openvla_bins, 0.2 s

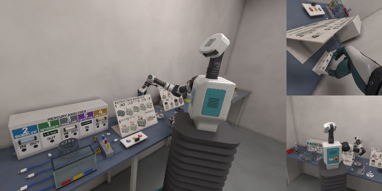R -19 25 1416, -22 85 47, -63 24 -74, 40, tips 15 19 124, 24 72 126, 6 75 125, -10 40 67, -21 39 60. Base. Camera 685, 7 -94 -33

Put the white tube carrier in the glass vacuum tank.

115 136 153 135 133 145 65 128 132 128 128 127 128 128 125 128 128 128 128 128 128 128 128 128 128
